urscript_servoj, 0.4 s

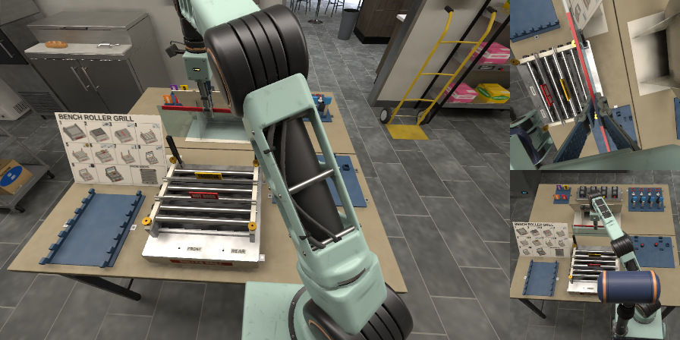R joints -39 39 -17 57 12 84 115, 548 313 343, 0 3 -100, 100 0 0, 3. Torso joints 443. Base. Head 3 50. Camera -3 139 717, 64 3 -76, 5 -100 0
servoj([-0.6823, 0.6785, -0.2917, 0.9995, 0.2062, 1.4698, 2.0060])
rq_move(249)
set_torso([0.443])
set_base([0.000, 0.000, 0.0000])
set_head([0.0522, 0.8689])

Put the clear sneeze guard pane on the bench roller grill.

servoj([-0.6959, 0.6977, -0.2958, 0.9874, 0.1933, 1.4729, 2.0203])
rq_move(255)
